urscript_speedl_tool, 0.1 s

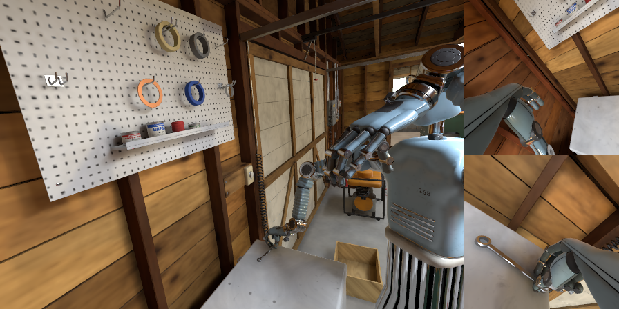R 148 817 1121, 0 100 0, -68 0 73, 15, tips 16 73 126, 25 104 127, 7 105 127, -9 63 72, -21 61 63. L 248 160 423, 0 100 0, 98 0 20, 108, tips 16 -23 126, 25 -155 127, 6 -155 127, -11 -156 122, -28 -156 103. Camera 834, -2 21 98, 99 12 0

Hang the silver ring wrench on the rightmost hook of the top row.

speedl(in_tool([-0.038, 0.001, -0.005, 0.00, 0.00, 0.13]), a=5) # right
rq_move(220) # right
set_thumb([0.000, 0.000, 0.000]) # right
set_index([0.000, 0.000, 0.000]) # right
set_middle([0.000, 0.000, 0.000]) # right
set_ring([0.000, 0.000, 0.000]) # right
set_little([0.000, 0.000, 0.000]) # right
speedl(in_tool([0.000, 0.000, 0.000, 0.00, 0.00, 0.00]), a=5) # left
rq_move(0) # left
set_thumb([0.000, 0.000, 0.000]) # left
set_index([0.000, 0.000, 0.000]) # left
set_middle([0.000, 0.000, 0.000]) # left
set_ring([0.000, 0.000, 0.000]) # left
set_little([0.000, 0.000, 0.000]) # left
